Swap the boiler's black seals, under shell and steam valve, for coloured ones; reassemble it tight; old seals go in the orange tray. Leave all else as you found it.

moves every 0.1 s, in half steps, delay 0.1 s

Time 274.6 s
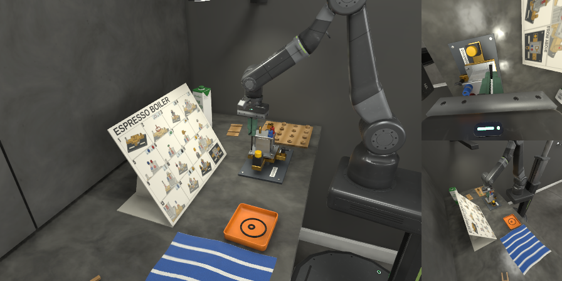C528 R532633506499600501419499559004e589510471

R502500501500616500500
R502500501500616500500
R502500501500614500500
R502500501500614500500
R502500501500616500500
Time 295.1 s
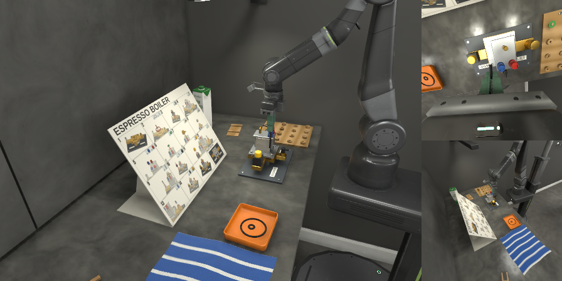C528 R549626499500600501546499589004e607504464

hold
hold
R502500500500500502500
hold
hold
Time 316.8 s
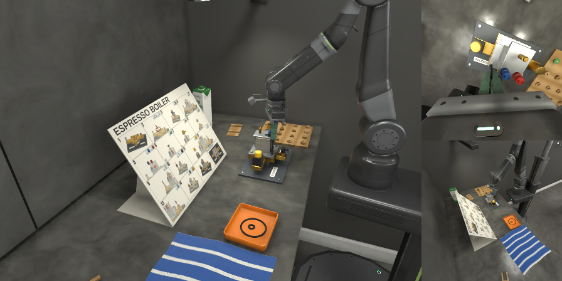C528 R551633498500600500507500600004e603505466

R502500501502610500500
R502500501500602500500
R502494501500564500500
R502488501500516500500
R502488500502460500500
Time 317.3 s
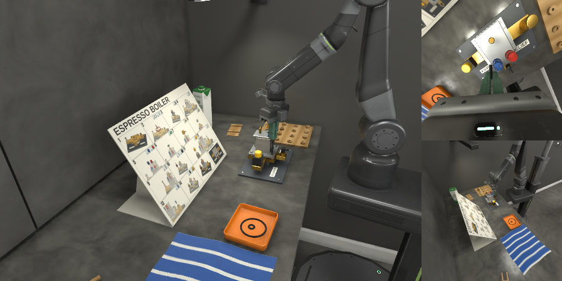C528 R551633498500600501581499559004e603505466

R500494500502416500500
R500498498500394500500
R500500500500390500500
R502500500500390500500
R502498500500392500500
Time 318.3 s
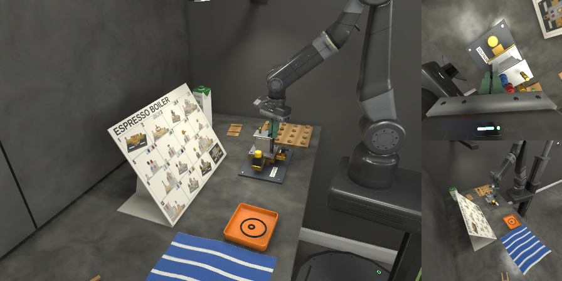C528 R552632498499600500431499572004e605504465

R502498500500390500500
R500498500500392500500
R500500500500392502500
R502502500500390502500
R504502499500396500500
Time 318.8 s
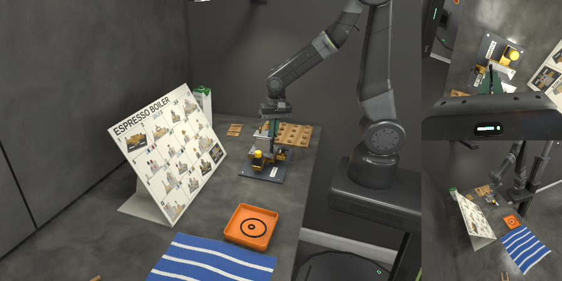C528 R552632498499600499402499480004e605504465

R502504500500434500500
R500506502
R502506501
R502506500500500500500
hold
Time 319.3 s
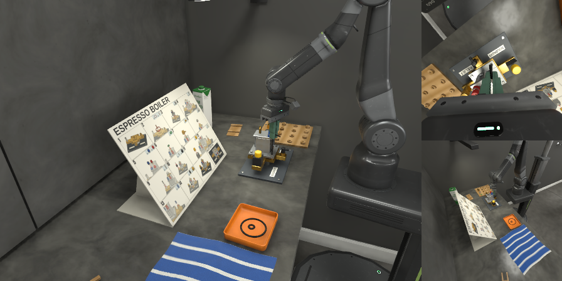C528 R552633498499600499423498436004e604505466

hold
R500500500500544498500
R500500500500590498500
R500500498500608500500
R500500500500608500500
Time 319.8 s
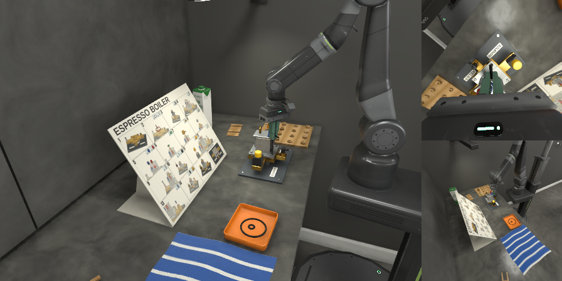C528 R552633498500600499407499463004e603505466

R500500500500610500500
R500500500500610500500
R500500500500610500500
R500500500500610500500
R500500502500610500500
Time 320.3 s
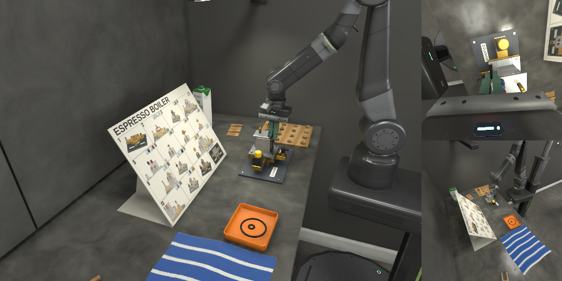C528 R552633498499600500419499559004e603505466

R500500502500608500500
R500500502500610500500
R500500502502610500500
R502500501502610500500
R502500501502610500500
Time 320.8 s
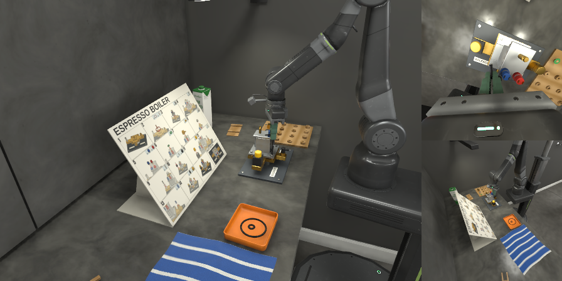C528 R551633498500600501517499599004e603505466

R502500501500608500500
R502500501500602500500
R502494501500566500500
R502488501502516500500
R502488500502454500500
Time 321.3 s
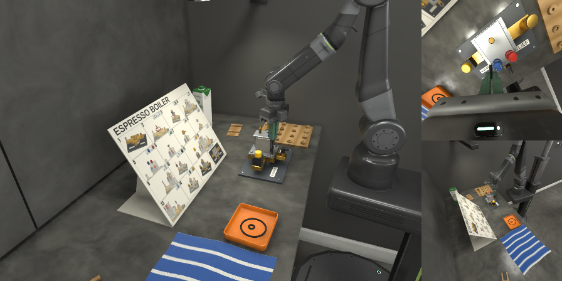C528 R551633498500600500581499558004e603505466

R501494498500408500500
R500498498500386500500
R500500500500382500500
R500500500500382500500
R502500500500382500500
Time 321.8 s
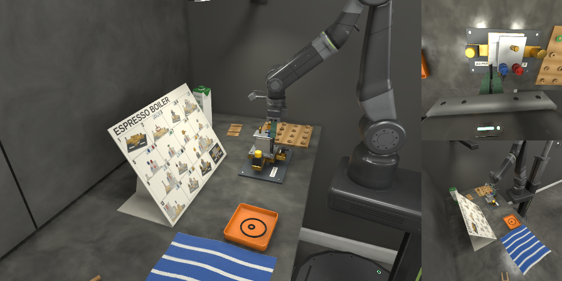C528 R551632498500600501518499598004e604504465

R502498500500382500500
R501498498500382500500
R501500498500382500500
R502502500500390502500
R502504500500430502500
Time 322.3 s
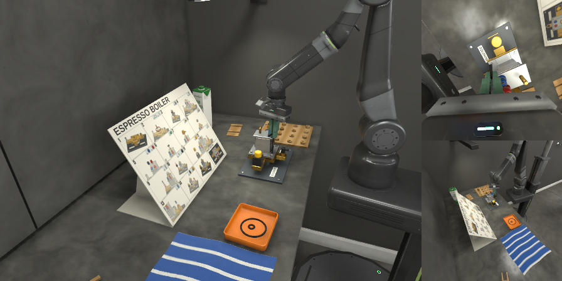C528 R552632498499600500421499562004e605504465

R502506500500474500500
R500506500
R500506500500500500500
hold
hold
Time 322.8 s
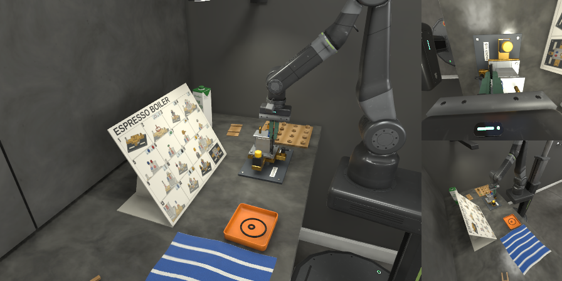C528 R552633498499600500406499535004e604505466

hold
R500500500500546500500
R500500500500592500500
R500500500500612500500
R500500502500612500500
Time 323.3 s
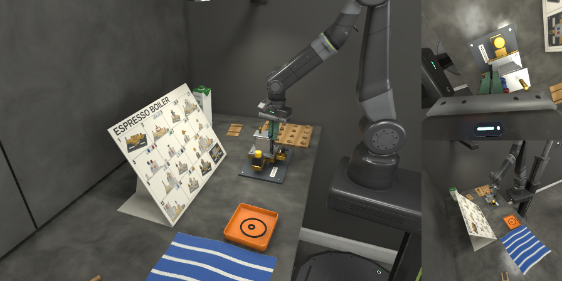C528 R551634498499600500429499571004e603505466

R500500502500614500500
R500500502500606500500
R502500500500568500500
R502500500500528500500
hold
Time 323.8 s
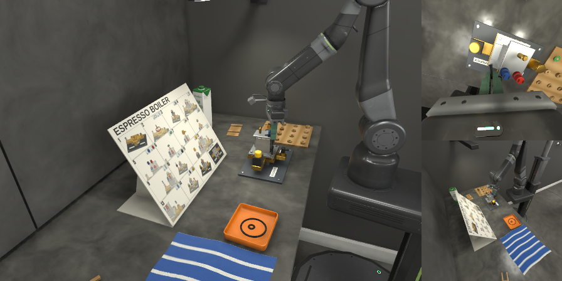C528 R551634498500600501502499600004e603505466

hold
R502500500500478500500
R502498500500460500500
R502486500500468500500
R502468500500490500500
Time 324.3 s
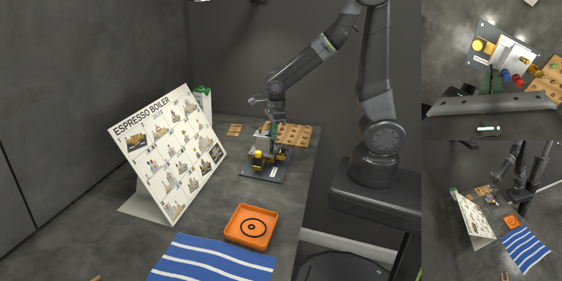C528 R551633498499600501485499599004e603505466

R500430500500514500500
R500398502500530500500
R501386506500536500500
R498398517500538500500
R490434552500538500500
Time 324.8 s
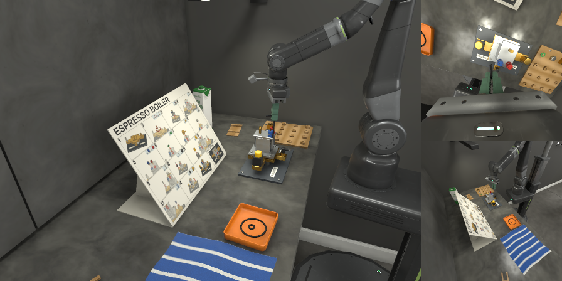C528 R551611499499600501504499600004e618502461

R483472584500538498500
R477500604500536498500
R478516600500536500500
R487548567502536500500
R495582532502536500500
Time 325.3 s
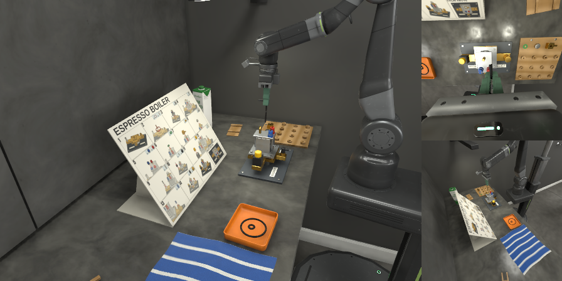C528 R547608521500600500537500593004e610503468

R498594509502532501500
R502586500500528502500
R503550497500516502500
R502516500500506500500
hold
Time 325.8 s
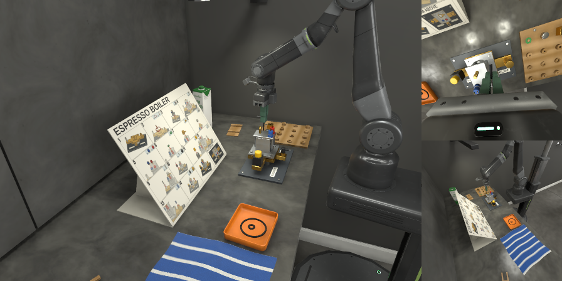C528 R546627523500600501557499582004e598507475

R501500498
R501500498
hold
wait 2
R496500501500464500500
R491500504500426500500
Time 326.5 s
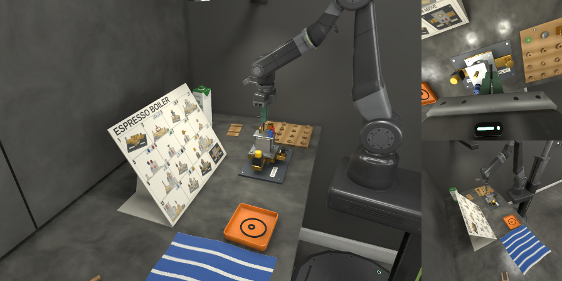C528 R546627523500600501558499582004e598507475

R487500505500404500500
R487500505500398500500
R485500506500394500500
R487500505500392502500
R489502505500390500500
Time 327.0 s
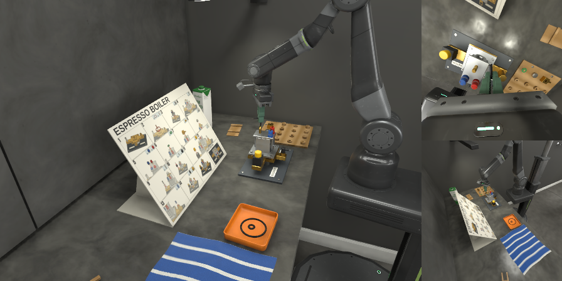C528 R543627525500600501478499598004e595508477

R493506504500392500500
R494510501500394500500
R498512500500398500500
R500514498500422500500
R501516498500450502500
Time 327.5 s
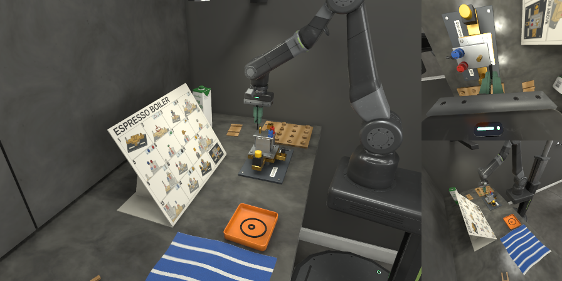C528 R540629526500600500407500536004e592510478

R504514499500476502500
R502508500
R502506500
R502506500500500500500
hold
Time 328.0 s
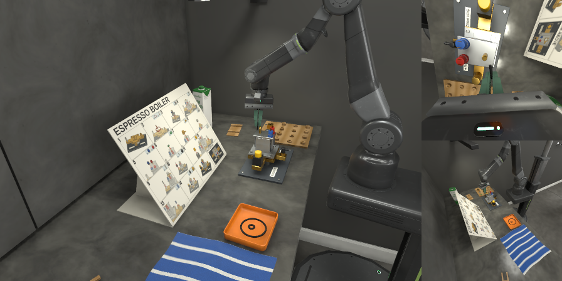C528 R541632525499600500401499514004e591511479

hold
R500500500
R501494498502496500500
R501492498502480500500
R502494500500466500500
R502502500500474500500
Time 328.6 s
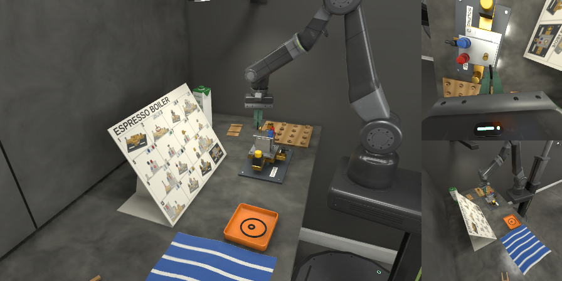C528 R541631525499600501400499507004e591510479

R502506500
R501506498
R502506500
hold
hold
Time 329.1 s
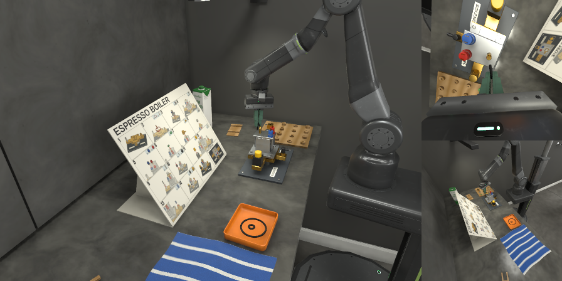C528 R541632525499600500400499496004e591511479

R502500500
R502494500500494500500
R502492500500462500500
R502494500500426500500
R502498500500410500500
R502500500500414500500
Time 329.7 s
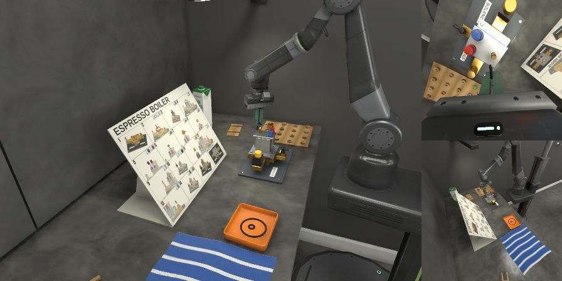C528 R541631525499600500405499469004e591510479

R502502500500444500500
R502506500
R502506500
R501506498
R501504498500500500500
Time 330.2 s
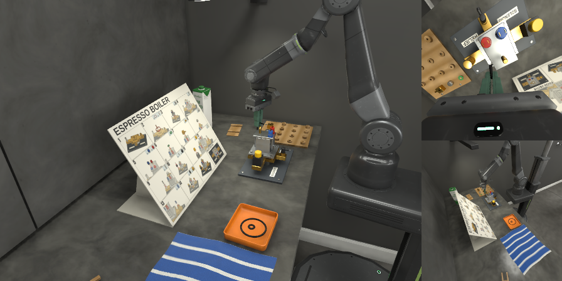C528 R541632526500600500426499433004e591511479

hold
hold
R502500500500546500500
R500500498500592500500
R500500498500610500500
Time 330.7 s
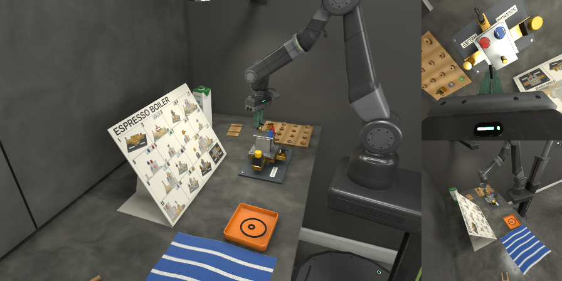C528 R541633525500600500418500442004e591511479

R500500500500612500500
R500500500500612502500
R500500500500612502500
R500500500500612500500
R500500500500612500500
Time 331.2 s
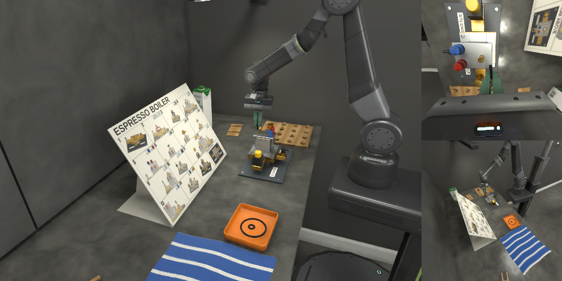C528 R541633525500600500408499540004e590511479

R500500500500612500500
R500500500500614502500
R502500500500614502500
R502500500500612500500
R500500500500612500500
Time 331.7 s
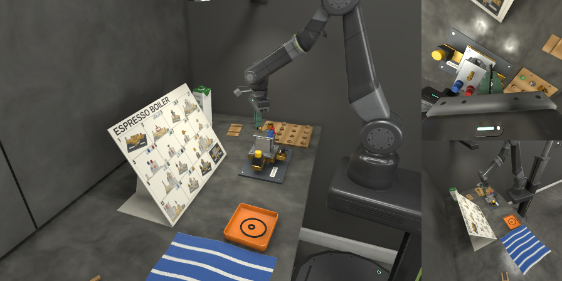C528 R540633526500600501488499599004e590511479

R502500501500612500500
R502500501500612500500
R502500500500612500500
R502500500500612500500
R502500500500612500500
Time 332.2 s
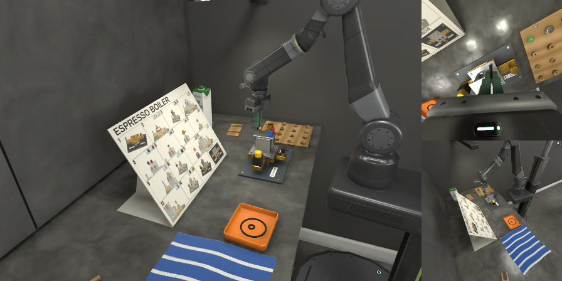C528 R540633526501600500579500561004e590511480

R502500500500612500500
R502500500500612500500
R504500499500612500500
R504500499500614500500
R501500498502614500500
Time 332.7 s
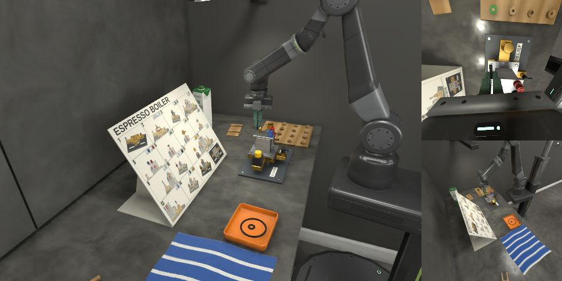C528 R541633526501600499593499464004e590511480

R501500498502612500500
R501500498500612500500
R502500500500612500500
R501500498500612500500
R501500498500604500500
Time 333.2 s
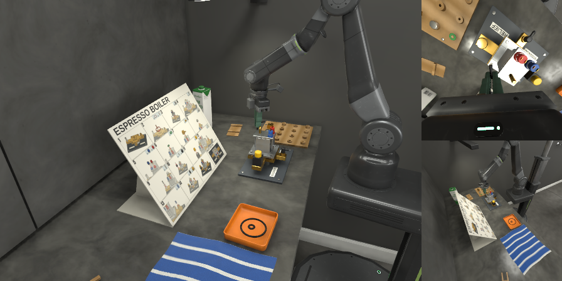C528 R541633526500600499506499400004e590511480

R501492498500566500500
R502486500500518500500
R502488500500456500500
R502494500500406502500
R502498500500384500500
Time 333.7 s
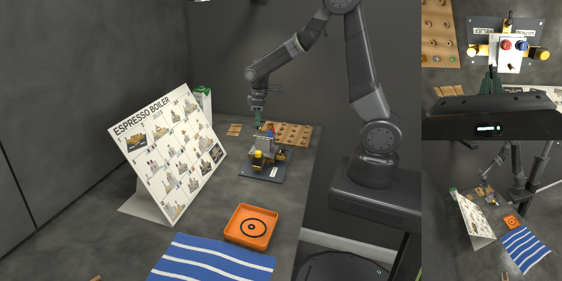C528 R541631526500600499480499402004e591510479

R502498500500380500500
R500500500500380500500
R500500500500380500500
R500498500500380500500
R502498500500380500500
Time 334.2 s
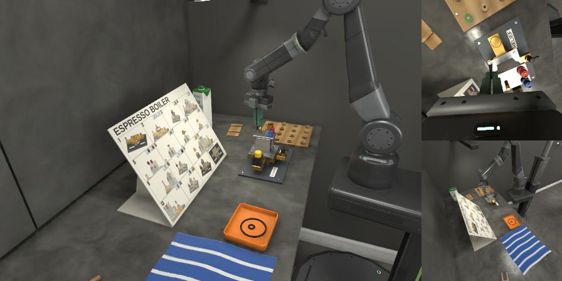C528 R541631526500600500578500437004e591511479

R502498500500380500500
R500500500500378500500
R500498498500378500500
R501498498500380500500
R501498498500380500500
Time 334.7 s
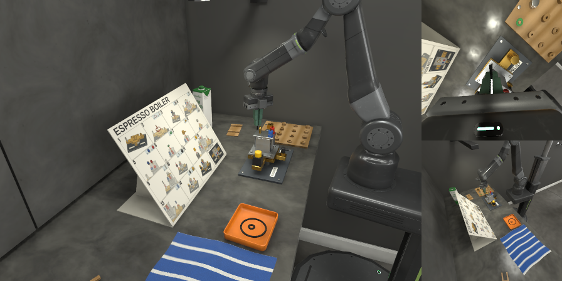C528 R540631526500600500591500542004e591511479

R502500500500380500500
R500500500500380500500
R501498498500380500500
R501498498502380500500
R501498498502380500500
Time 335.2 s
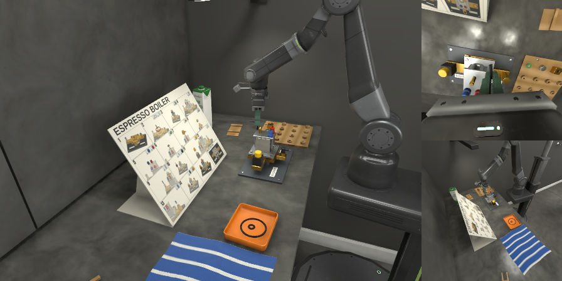C528 R540631526500600500504500600004e591511479

R501500498500378500500
R502498500500378500500
R502498500500380500500
R503498497500380500500
R503500497500380500500
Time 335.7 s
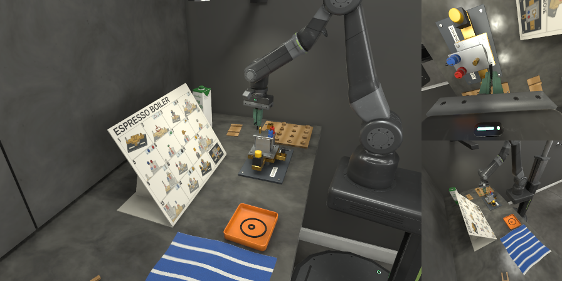C528 R540631526500600501412500547004e591510479

R502502500500388502500
R502504500500428500500
R502506500
R502506500500496500500
R502506500
